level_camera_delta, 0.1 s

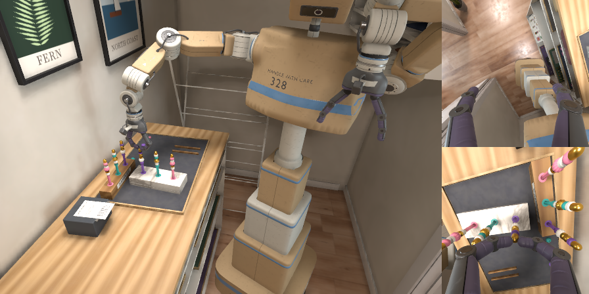R -312 636 942, 0 100 -1, -91 1 41, 7, tips 0 -12 130, 0 11 130. L 340 321 611, 0 100 0, -82 0 57, 126, tips 0 75 146, 0 -74 147. Base. Camera 806, 2 54 84, 100 -4 0

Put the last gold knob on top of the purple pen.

R500502500500533500493t500522481i500467470 L500500500500500500500 B500500500
